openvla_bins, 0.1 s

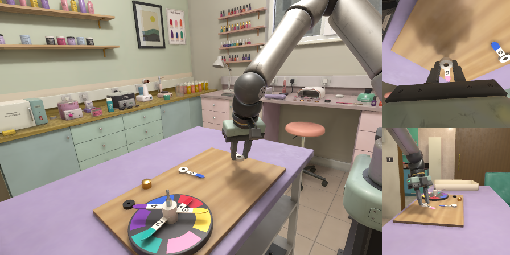R 150 85 653, 2 82 57, -99 10 -11, 28. Camera 351, -6 -95 -30

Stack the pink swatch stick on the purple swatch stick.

120 126 121 130 152 136 45
